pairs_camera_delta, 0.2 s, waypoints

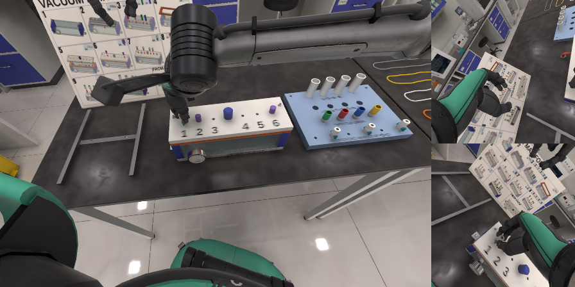R -75 -65 402, 4 53 84, -45 -75 49, 4, tips 15 35 124, 25 55 126, 6 53 124, -10 43 56, -22 41 51. L -202 -272 372, 6 56 83, -60 68 -42, 36, tips 15 -21 124, 24 -72 125, 7 -73 125, -10 -40 66, -22 -39 59. Base. Head 17 46. Camera 1231, -5 -56 -83

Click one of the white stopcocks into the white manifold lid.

R: position x=+0 y=+1 z=+0 rotation rx=-0.5 ry=+0.3 rz=-0.2 grip=-4 thumb thumb_x=+2 thumb_y=+16 thumb_z=-5 index index_x=-3 index_y=-9 index_z=-3 middle middle_x=+0 middle_y=-5 middle_z=-2 ring ring_x=+0 ring_y=+0 ring_z=+0 little little_x=+0 little_y=+0 little_z=+0 | L: position x=+0 y=-1 z=+1 rotation rx=-0.1 ry=+0.0 rz=+0.0 grip=-1 thumb thumb_x=+0 thumb_y=+0 thumb_z=+0 index index_x=+0 index_y=+0 index_z=+0 middle middle_x=+0 middle_y=+0 middle_z=+0 ring ring_x=+0 ring_y=+0 ring_z=+0 little little_x=+0 little_y=+0 little_z=+0 | base forward=+0 left=+0 turn_left=+0.0
